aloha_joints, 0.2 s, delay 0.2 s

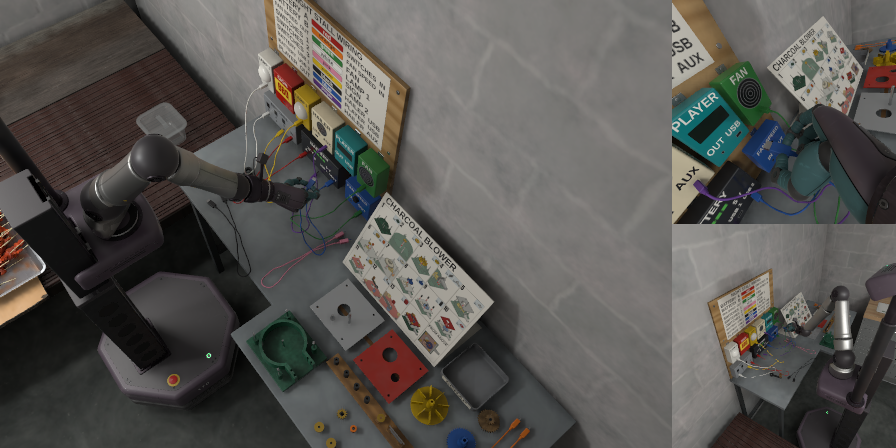R joints 55 39 32 122 10 -43 43, 564 -223 217, 82 20 -54, 24 -97 0, 4, tips 18 33 106, 18 59 108, 7 45 63, -10 43 56, -22 42 51. Torso joints 753. Base. Camera 27 -1000 1634, 32 39 -87, 79 -61 1
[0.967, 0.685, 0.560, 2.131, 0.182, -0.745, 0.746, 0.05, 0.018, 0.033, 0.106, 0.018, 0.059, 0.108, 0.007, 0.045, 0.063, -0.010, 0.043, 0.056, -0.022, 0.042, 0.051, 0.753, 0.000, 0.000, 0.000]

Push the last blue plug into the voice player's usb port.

[0.675, 0.646, 0.447, 1.924, 0.822, -0.700, 0.425, 0.00, 0.019, 0.044, 0.100, 0.020, 0.046, 0.101, 0.007, 0.045, 0.063, -0.010, 0.043, 0.056, -0.021, 0.041, 0.051, 0.753, 0.000, 0.000, 0.000]
